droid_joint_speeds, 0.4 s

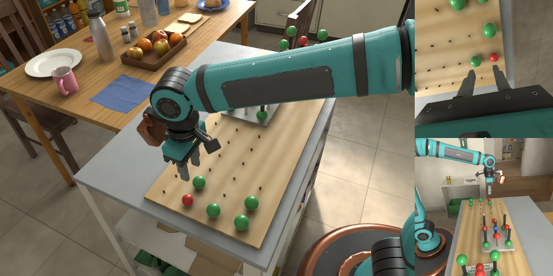R joints -12 -4 111 -1 73 12, 596 107 112, 0 -1 -100, 0 100 -1, 40. Camera 288 502 689, 39 -61 -69, -88 -47 -7

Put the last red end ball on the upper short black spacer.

[-0.08, 0.06, 0.10, 0.00, -0.17, 0.08, 0.64]
